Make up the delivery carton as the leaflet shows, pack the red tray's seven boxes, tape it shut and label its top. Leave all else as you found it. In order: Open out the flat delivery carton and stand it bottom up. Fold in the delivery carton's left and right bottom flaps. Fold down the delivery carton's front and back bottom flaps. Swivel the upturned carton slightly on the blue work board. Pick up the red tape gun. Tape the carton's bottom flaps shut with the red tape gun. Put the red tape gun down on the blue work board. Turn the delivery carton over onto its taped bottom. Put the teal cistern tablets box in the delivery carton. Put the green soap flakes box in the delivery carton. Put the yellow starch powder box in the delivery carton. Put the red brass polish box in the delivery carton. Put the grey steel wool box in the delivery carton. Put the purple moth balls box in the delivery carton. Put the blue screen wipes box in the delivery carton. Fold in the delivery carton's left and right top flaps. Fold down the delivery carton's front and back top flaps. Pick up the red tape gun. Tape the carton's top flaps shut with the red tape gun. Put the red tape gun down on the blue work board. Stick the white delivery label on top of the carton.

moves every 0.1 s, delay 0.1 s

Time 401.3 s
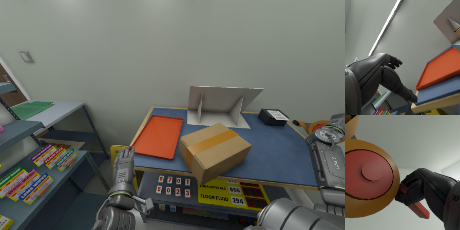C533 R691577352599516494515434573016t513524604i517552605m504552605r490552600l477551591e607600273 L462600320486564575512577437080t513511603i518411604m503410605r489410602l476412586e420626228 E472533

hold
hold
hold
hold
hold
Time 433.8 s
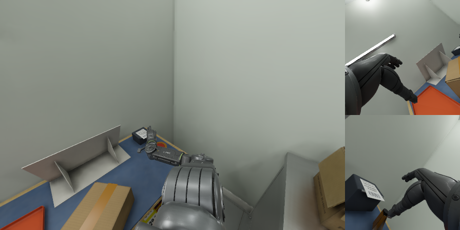C529 R459636420485561578488420559081t513490603i520587605m505589605r492534556l482532550e532611334 L400602217468563571528578444080t513511603i518411604m503410605r489410602l476412586e459588110 E426529

E577552
E583556
E565545
hold
hold
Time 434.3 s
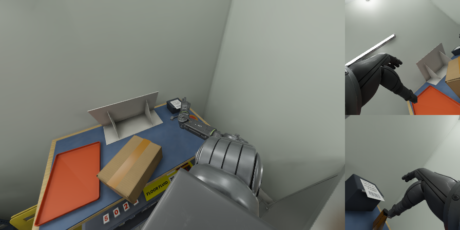C544 R530630424514561578510420560081t513490603i520587605m505589605r492534556l482532550e568605318 L403597256496563578506578437080t513511603i518411604m503410605r489410602l476412586e420582135 E447544

hold
hold
hold
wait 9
R503504501t500509501i500496500m500495500
R504507503t500514501i500490500m500490500
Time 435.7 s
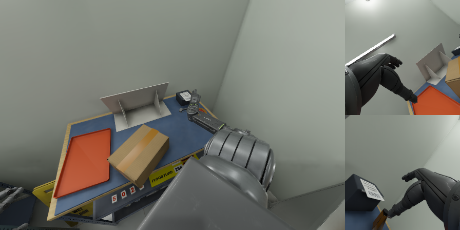C545 R537630424516560578512420559081t513492604i520586605m505588605r492534556l482532550e571605316 L404596259498563578504578437080t513511603i518411604m503410605r489410602l476412586e417582138 E449545

R503509506t500515501i500490500m500488500
R501509508t500512500i500493499m500488500
R499508509t500513500i500492499m500488500
R499509509t500507500i500489500m500488500
R500510506t500506500i500490500m500495500
